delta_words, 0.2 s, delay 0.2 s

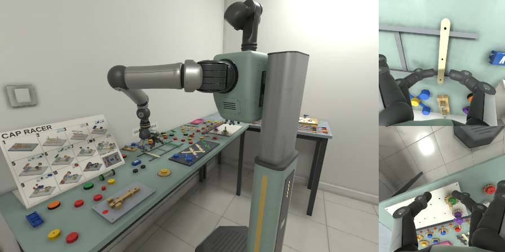R 364 347 1329, -1 100 0, -78 0 -62, 41, tips 0 -31 145, 23 102 129, 0 28 146, -23 102 129. L -252 427 990, 5 100 6, -56 7 -82, 25, tips 0 22 129, 23 -103 129, 0 -20 131, -23 -102 129. Base. Camera 460, 0 27 96, 100 1 0

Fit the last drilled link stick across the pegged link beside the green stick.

R right 0 open 1t500500500i500501500m500500500r500501500 L down 3 tipaway 0 open 1i500501500m500500500r500500500 B500500500
